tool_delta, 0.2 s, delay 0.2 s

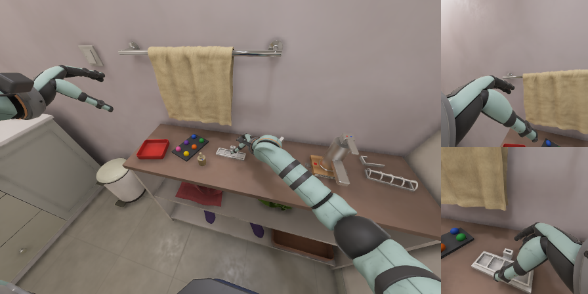R 42 462 469, -66 71 25, 35 -1 94, 49, tips 13 -2 105, 13 81 106, 5 37 63. L -279 135 333, 52 62 59, 41 43 -81, 81, tips 13 10 103, 18 -89 104, 3 -89 105. Base. Camera 520, -4 71 71, 100 6 0

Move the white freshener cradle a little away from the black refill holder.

R500502505500500500501t500500500i500500500m500500500 L500500500500500500500 B500500500
